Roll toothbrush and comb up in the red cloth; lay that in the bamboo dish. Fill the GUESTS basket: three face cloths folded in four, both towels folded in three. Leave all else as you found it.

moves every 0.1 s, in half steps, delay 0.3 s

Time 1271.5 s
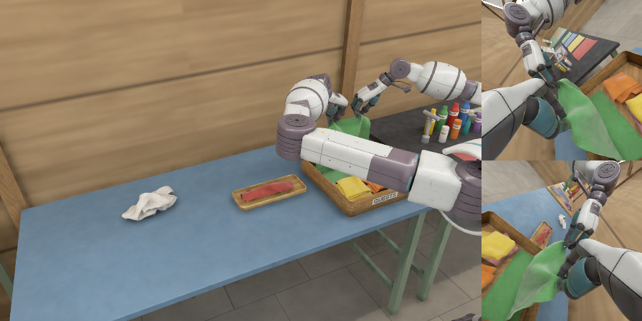C533 R621703647487595527403494475000t520553651i528572654m506558651e753676599 L587704633490595528412505452000t521453653i527431654m505438653e530649502

R510524478497500499500 L510524478e493502488
R510524478 L510524478e493506488
R510524478497500499500 L509522476497500499500e494504487
R510524478 L509522476
R508522479497500499500 L509522481
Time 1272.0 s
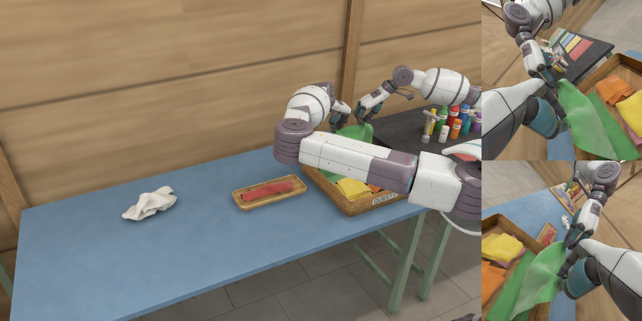C533 R624709641487596525403494475000t520553651i528572654m506558651e758680597 L590711626491596527412505452000t521453653i527431654m505438653e527650499

R507522482 L509526481
R505514487 L505514487
R504510489 L502508490499500498500
R502506495 L502506495
hold
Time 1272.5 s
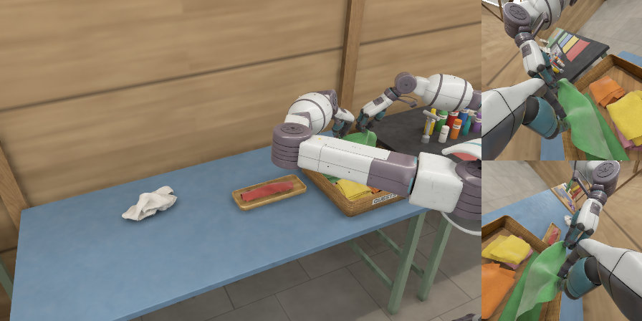C533 R627716635488596524403494475000t520553651i528572654m506558651e762682595 L592717621491596526412505452000t521453653i527431654m505438653e526652495

hold
hold
hold
hold
hold
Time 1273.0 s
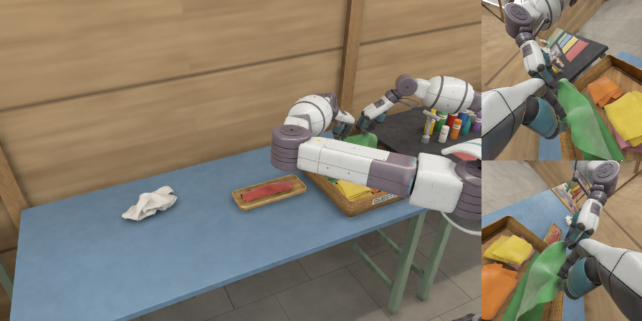C533 R627717634488596524403494475000t520553651i528572654m506558651e763683595 L593718619492596525412505452000t521453653i527431654m505438653e525653494

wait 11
R498492505 L498490505
R495482513 L495482513
R490474522502500499500 L492476521501500502500
R489472525e482480510 L490474526e509484516
R488470527e481478511 L487468530501500502500
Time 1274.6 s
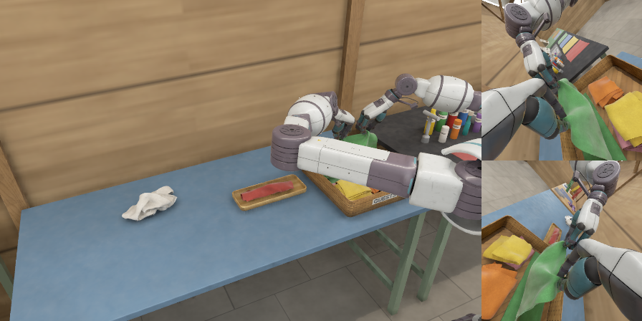C533 R627716634488596524403494475000t520553651i528572654m506558651e763683595 L592717620492596525412505452000t521453653i527431654m505438653e525653495

R488466532503502501500 L487466530503500501500
R487466530 L489468529503500501500
R487464530503500501500 L487466530
R487468530504500500500 L488468532503500501500
R488470532 L488470532503500503500
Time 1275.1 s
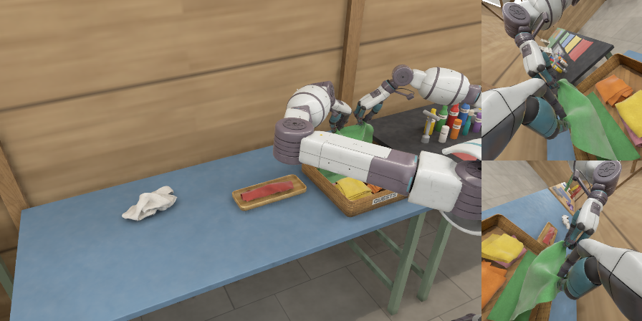C533 R624708642488596525403494475000t520553651i528572654m506558651e757678597 L589709628491596526412505452000t522453653i527431654m505438653e528650499

R485468531503500501500 L486468532e513484519
R487466530503500501500 L485466531503498503500e513482519
R489466529504500500500 L489468529e512488517
R487466530505500502500 L489466529504500500500e513490519
R486470532 L486468532505500502500e513490520
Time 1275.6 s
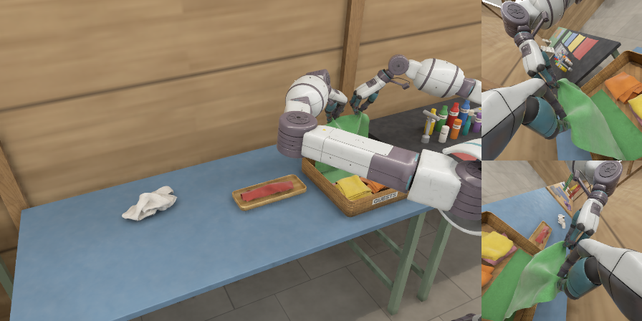C533 R620699650487595527403494475000t520553651i528572654m506558651e750674600 L585700636490595528412505452000t522453653i527431654m505438653e531647504

R485470535505500502500 L485472535e516490521
R483482536 L486482537503500501500e518498525
R483486540505502502500 L483484540505500502500e518500527
R483494540 L483494540e520502526
R484494542505500502500 L481498541503500503500
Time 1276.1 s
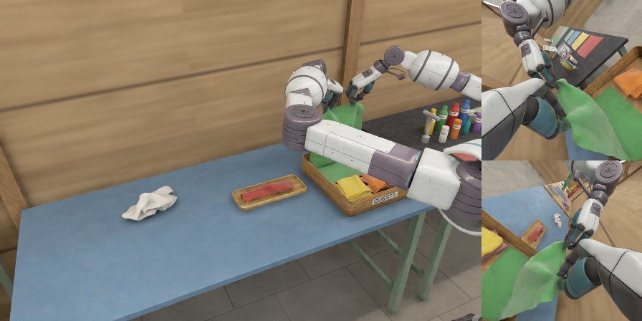C533 R616690659486594530404494474000t520553651i528572654m506558651e743670601 L582692645488594531412505453000t522453653i527431654m505438653e535645510

R482496539 L485498540505500502500
R487500534504500500500 L487500534
R488498527 L488498527503498501500
R493498518 L491500519
R495500509503500501500 L498500510
